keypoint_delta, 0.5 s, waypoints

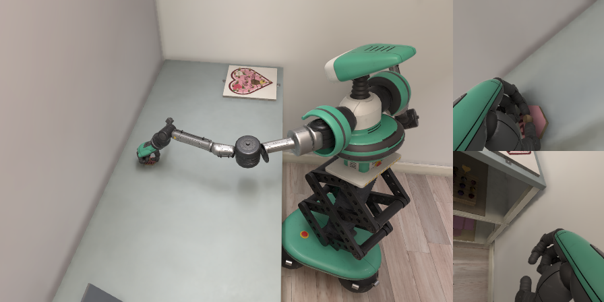R 697 1057 1587, 0 100 1, -80 0 60, 10, tips 18 29 107, 18 65 108, 6 43 74, -10 40 66, -21 39 59. L -330 1116 1062, 0 100 1, 99 0 -14, 3, tips 18 -33 106, 19 -60 108, 7 -43 74, -10 -40 66, -21 -39 59. Base. Camera 1942, 0 70 71, 100 0 0

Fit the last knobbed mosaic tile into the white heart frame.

R500500500t500500500i500500500m500500500r500500500l500500500 L500492499496499502505499500t500499498i500504498m500500497r500500498l500500497 B500500500
